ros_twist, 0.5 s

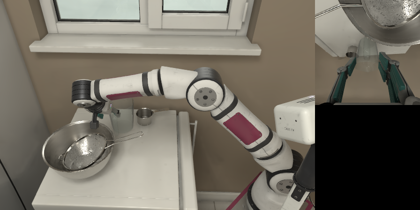R 917 269 183, 36 -49 -79, 80 60 -1, 56. Camera 235 643 791, 59 -54 -60, -68 -73 0

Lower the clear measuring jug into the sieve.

twist: {linear: {x: 0.012, y: -0.022, z: -0.027}, angular: {x: 0.00, y: -0.02, z: 0.02}}
gripper: {position: 0.045}
